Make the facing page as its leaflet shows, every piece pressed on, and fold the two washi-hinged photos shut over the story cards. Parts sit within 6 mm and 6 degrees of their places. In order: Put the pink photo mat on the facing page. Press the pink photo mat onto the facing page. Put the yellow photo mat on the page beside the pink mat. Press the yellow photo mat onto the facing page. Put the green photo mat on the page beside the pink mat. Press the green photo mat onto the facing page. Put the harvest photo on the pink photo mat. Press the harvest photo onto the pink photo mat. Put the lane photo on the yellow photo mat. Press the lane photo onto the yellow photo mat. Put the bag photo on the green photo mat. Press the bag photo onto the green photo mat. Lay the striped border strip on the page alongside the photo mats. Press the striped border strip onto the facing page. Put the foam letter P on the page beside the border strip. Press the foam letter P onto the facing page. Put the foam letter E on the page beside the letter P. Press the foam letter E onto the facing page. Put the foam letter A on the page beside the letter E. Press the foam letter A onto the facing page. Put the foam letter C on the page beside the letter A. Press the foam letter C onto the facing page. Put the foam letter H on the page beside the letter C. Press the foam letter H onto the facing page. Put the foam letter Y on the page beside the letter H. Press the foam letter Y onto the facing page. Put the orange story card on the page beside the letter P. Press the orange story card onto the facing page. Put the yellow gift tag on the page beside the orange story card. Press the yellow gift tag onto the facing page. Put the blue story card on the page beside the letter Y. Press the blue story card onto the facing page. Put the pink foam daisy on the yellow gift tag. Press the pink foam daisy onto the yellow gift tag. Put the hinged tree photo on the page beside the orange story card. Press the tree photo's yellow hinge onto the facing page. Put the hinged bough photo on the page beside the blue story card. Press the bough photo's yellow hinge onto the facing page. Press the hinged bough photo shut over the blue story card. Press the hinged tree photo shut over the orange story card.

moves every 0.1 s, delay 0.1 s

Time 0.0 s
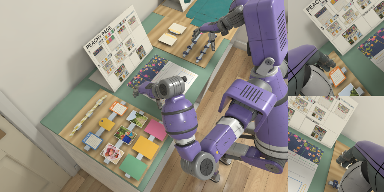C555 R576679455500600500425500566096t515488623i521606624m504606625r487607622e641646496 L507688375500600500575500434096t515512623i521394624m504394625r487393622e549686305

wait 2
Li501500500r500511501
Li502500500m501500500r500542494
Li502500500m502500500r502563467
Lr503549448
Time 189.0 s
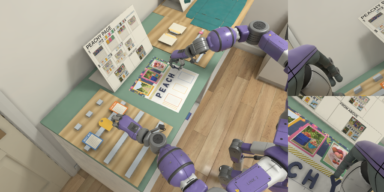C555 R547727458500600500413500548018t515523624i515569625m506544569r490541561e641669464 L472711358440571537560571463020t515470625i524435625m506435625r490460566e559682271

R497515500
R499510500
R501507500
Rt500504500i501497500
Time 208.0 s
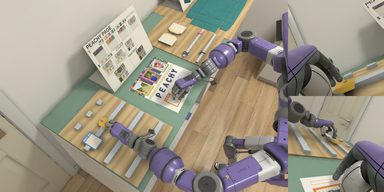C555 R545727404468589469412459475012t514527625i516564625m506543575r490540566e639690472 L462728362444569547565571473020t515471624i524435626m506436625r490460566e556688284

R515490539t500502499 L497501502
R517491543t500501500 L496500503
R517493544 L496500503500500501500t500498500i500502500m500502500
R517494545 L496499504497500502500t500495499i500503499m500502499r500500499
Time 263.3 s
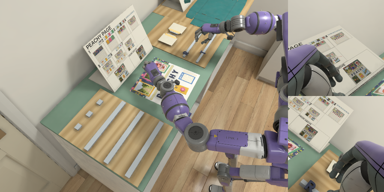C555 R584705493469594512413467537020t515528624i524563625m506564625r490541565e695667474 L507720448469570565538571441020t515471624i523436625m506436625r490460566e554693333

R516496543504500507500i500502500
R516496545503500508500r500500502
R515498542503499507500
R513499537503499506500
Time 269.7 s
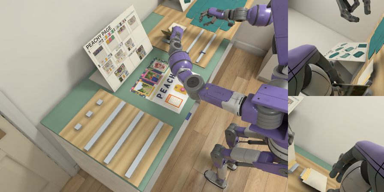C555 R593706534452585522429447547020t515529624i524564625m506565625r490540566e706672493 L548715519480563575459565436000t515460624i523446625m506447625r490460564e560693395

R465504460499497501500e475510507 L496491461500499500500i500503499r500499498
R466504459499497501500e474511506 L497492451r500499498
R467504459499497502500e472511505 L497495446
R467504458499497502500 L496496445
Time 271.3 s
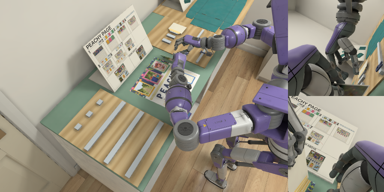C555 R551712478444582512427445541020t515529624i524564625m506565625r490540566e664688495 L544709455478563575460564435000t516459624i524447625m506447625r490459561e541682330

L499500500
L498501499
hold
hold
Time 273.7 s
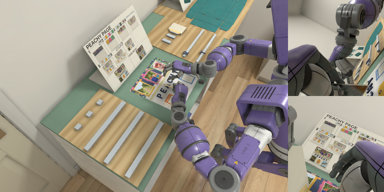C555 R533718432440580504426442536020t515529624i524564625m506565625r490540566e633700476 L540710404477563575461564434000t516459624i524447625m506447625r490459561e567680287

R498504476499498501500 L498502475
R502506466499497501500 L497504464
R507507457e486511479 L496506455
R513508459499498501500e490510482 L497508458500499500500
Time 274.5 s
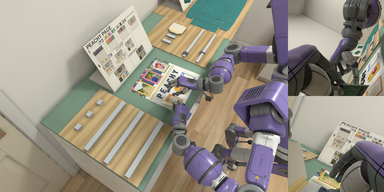C555 R537722409438578500426441534020t515529624i524564625m506565625r490540566e626707464 L539713380476562574462564433000t516459624i524447625m506447625r490459561e588688276

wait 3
L500500501
hold
hold
L501502500
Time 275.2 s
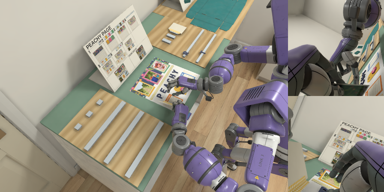C555 R537722409438578500426441533020t515529624i524564625m506565625r490540566e627707465 L539713380476563574462564433000t516459624i524447625m506447625r490459561e588688276

L501513498505502501500e504517504
R500500499 L502524496510504503500e506528507
R495503495 L501523497508503502500e504523507
R489505490 L501515499
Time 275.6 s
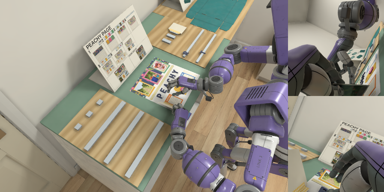C555 R537722409438578500426441533020t515529624i524564625m506565625r490540566e627707465 L539718380477557579459568439000t516459624i524447625m506447625r490459561e589694278

R484509485 L500508500
R482512483 L500505499
R484513485e490502483
R488513489 L500501500
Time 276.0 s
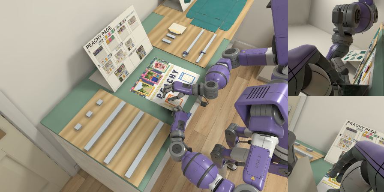C555 R531725404438578500426442533020t515529624i524564625m506565625r490540566e623709458 L539723379477554581458570441000t516459624i524447625m506447625r490459561e590697279

R494512495
R499512498
R500508500
R501503500
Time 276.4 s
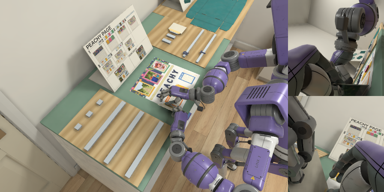C555 R528731401438578500426441533019t515530624i524564625m506565625r490540566e621710454 L539723379477555581458569441000t516459624i524447625m506447625r490459561e590697279

R501497500
R503492498
R512492493t499498501e500499502
R521497488e503503501
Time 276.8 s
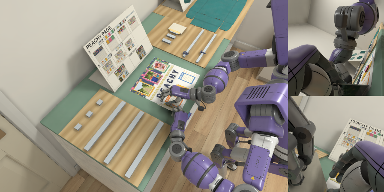C555 R529729400438578500426441533020t515530624i524564625m506565625r490540566e621710454 L539723379477555581458569441000t516459624i524447625m506447625r490459561e590697279

R526500486e505507499
R524502486e505508497
R515506491
R505509497 Li499502500m500501500
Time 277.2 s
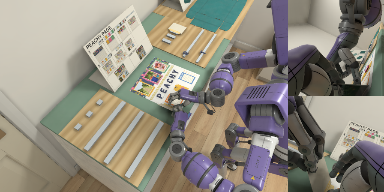C555 R539729394438578499426441533021t515529625i524564625m506565625r490540566e623713454 L539723379477555581458569441000t516459624i524447625m506447625r490459561e590697279

R501507499
R500503500
R498497500
R496492502t500497500e501503499
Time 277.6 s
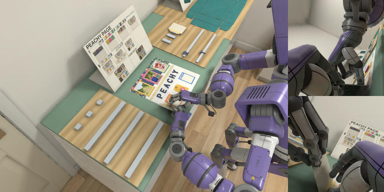C555 R540731394438578500426441533018t515531624i524564625m506565625r490540566e624714453 L539723379477555581458569441000t516459624i524447626m506447626r490459561e590697279

R488493507e502505498
R481499511
R485505509
R495508503 L500500500t500497499i500502499
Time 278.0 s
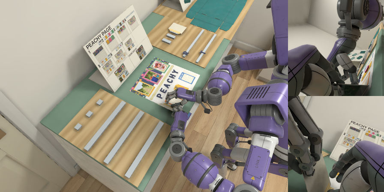C555 R535729397438578500426442533021t515529624i524564625m506565625r490540566e624715453 L539723379477555581459569441000t516459624i524447626m506447626r490459561e590697279

R500507500t500501500 Lt500499500i500501500m500501500
Lt500501500i500499500m500499500
Rt500498501 Lt500501500i500499500m500498500
Lt500502500i500498500m500497500
Lt500502500i500497500m500497500
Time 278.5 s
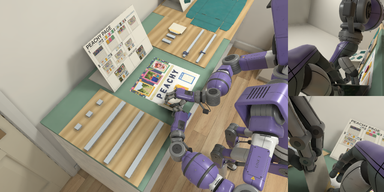C555 R534731397438578500426441533018t515532624i524564625m506565625r490540566e624715452 L539723379477555581458569441000t515461625i524446626m506446626r490459561e590697279

Rt500496501 Lt500505500i499494500m500495500r500500501
Rt500495501 Lt500507500i500493500m500493500r500501503
Lm500495500r500501504
Rt500494501
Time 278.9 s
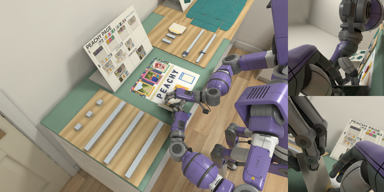C555 R534731397438578500426441533018t515532624i524564625m506565625r490540566e624715452 L539723379477555581458569441010t515465625i523440626m506440626r490459562e590697279

Lr500500502
Rt500494501
Rt500493501 Lr500500501
hold
R500501500t500493502 L500499501t500502500i500499500m500499500
R500496501t500493502 L503494505t500503500i500497500m500497500
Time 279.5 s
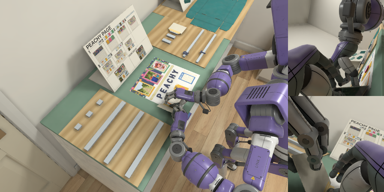C555 R534731397438578500426441533019t515531624i524564625m506565625r490540566e624715452 L539723379477555581458569441016t515469625i524437626m506438626r490460566e590697279

R502490503t500493502 L506488510
R505485508 L508486514
R508482514t500502499e503491515 L509488515
R512479522t500504499e508489524 L509490516
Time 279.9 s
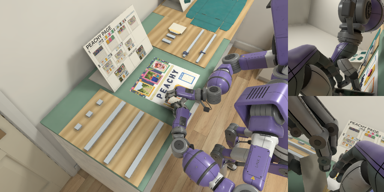C555 R535728398438578499426441533025t515525626i524564625m506565625r490540566e625714454 L541720382477555581458569441021t515471625i524435626m506435626r490460566e589696279

R515477528t500504499e513489528 L509493516
R514483531501499501500e517491529 L508496513
R512490533e520492529 L506498509
R512496540501499501500e528492533
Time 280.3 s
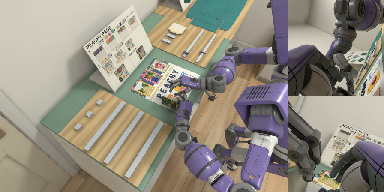C555 R540719410437578499426441532021t515528625i524564625m506565625r490540566e629710465 L545716389477555581459569441022t515472625i524434626m506435626r490460566e587694279

R514497548502498501500e536490536 L500499500
R516498553502498501500e542487537 L500497496
R517499553502498501500e545486534 L501492493
R516499552502498502500e546484530 L501477491
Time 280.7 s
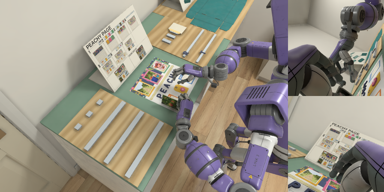C555 R546717429436577500426439529021t515529625i524564625m506565625r490540566e643706480 L546715390477555581459569441022t515472625i524434626m506435626r490460566e587694279

R516499553502498502500 L501465491
R516499552501498501500 L502475494
R515500549501498501500 L501490498
R509500530 L500499500
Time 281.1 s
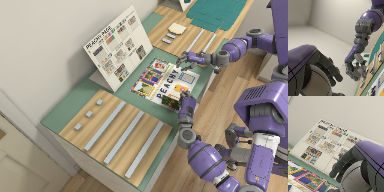C555 R553717451434575500427437525021t515529625i524564625m506565625r490540566e663699491 L546704386477555580458569441022t515472625i524434626m506435626r490460566e589690276

R503501511
hold
hold
hold
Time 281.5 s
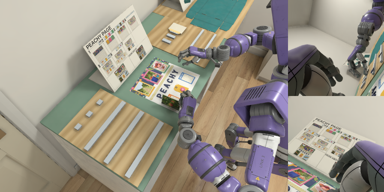C555 R555717459434575500427436524021t515529625i524564625m506565625r490540566e670697493 L546704386477555581458569441022t515472625i524434626m506435626r490460566e589691276

hold
R500500499
hold
R500500499e498497501
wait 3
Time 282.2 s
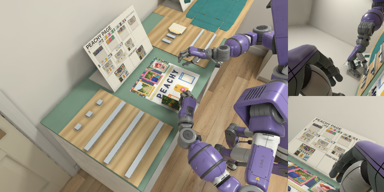C555 R555717459434575500427436524021t515529625i524564625m506565625r490540566e669697493 L546704386477555581459569441022t515472625i524434626m506435626r490460566e589691276

R506500522501499501500
R513500543502498501500
R517501554502498501500
R516500553502498502500e532484504
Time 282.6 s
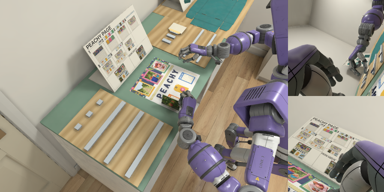C555 R557717467433575500427435522021t515529625i524564625m506565625r490540566e676694494 L546704386477555581459570441022t515472625i524434626m506435626r490460566e589691276

R516501552502498501500t500501500
R516501553502498501500
R516501553501498501500
R516501552501498502500
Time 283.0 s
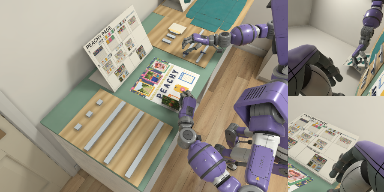C555 R564717490432573500428433518020t515529625i524564625m506565625r490540566e688689495 L546704386477555581459570441022t515472625i524434626m506435626r490460566e589691276

R516501552502498502500
R517503553502498501500
R516502552502498501500
R516502552502499502500
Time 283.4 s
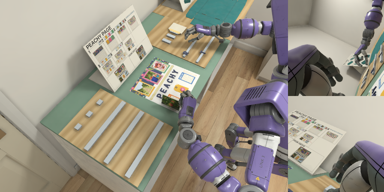C555 R571718512431572499429431514020t515529625i524564625m506565625r490540566e692687495 L546704386477555581458569441022t515472625i524434626m506435626r490460566e589691276

R516503553502499502500
R515504551502498501500
R512504543
R510505532501499501500
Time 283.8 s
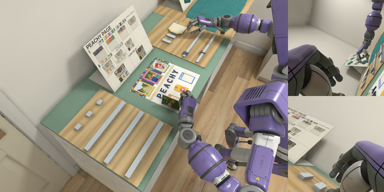C555 R577719534429570499430429510020t515529625i524564625m506565625r490540566e689688495 L546704386477555581458569441022t515472625i524434626m506435626r490460566e589690276

R506504518
hold
hold
R500500500
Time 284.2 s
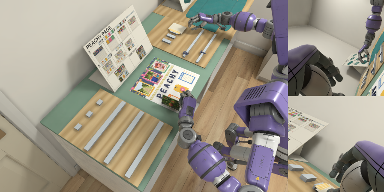C555 R580721543428570499431429509020t515529625i524564625m506565625r490540566e684689496 L546704386477555581459569441022t515472625i524434626m506435626r490460566e589690276

hold
B500498502
B499493504
B498488508
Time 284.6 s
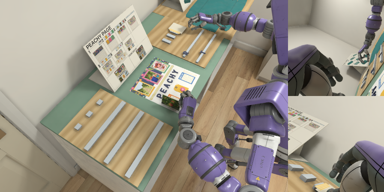C555 R580720543428570499430429509020t515529625i524564625m506565625r490540566e684689496 L546704386477555581459570441022t515472625i524434626m506435626r490460566e590690277

B498483511
B498479514
B498475516
B497471518
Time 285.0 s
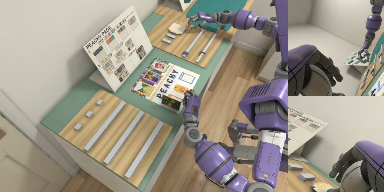C555 R579721545428570497430429506020t515529625i524564625m506565625r490540566e685689501 L551704387474555580461570440022t515472625i524434626m506435626r490460566e597691279

B497467520
B497465522
B497464523
L499500500 B496463524
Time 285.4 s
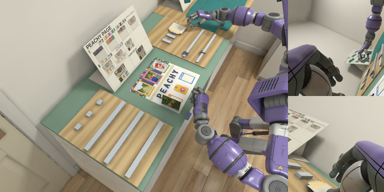C555 R579721550429570492430429502020t515529625i524564625m506565625r490540566e687689512 L561704391469555578464569437022t515472625i524434626m506435626r490460566e612691285

B496462524
B496461525
B497462524
B497464523
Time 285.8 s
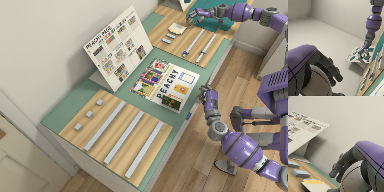C555 R578721555429570487430429497020t515529625i524564625m506565625r490540566e688689525 L571704395464555576469569435022t515472625i524434626m506435626r490460566e630690293

B497466522
B497469520
B497472518
B497475515
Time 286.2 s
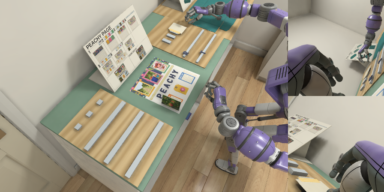C555 R576721559430570483430429493020t515529625i524564625m506565625r490540566e688689536 L579704399459555573473569433022t515472625i524434626m506435626r490460566e645690302

B498480513
B498484510
B499489507
hold
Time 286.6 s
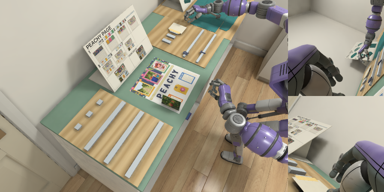C555 R576721562431570480431429490020t515529625i524564625m506565625r490540566e688689543 L584704402457555572476569432022t515472625i524434626m506435626r490460566e654690307

hold
hold
hold
hold
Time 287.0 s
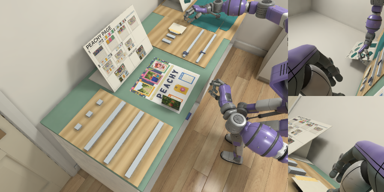C555 R575720562431570480431429490020t515529625i524564625m506565625r490540566e688689545 L584704402457555572476570432022t515472625i524434626m506435626r490460566e655690308

hold
hold
hold
L500495500
L500490500
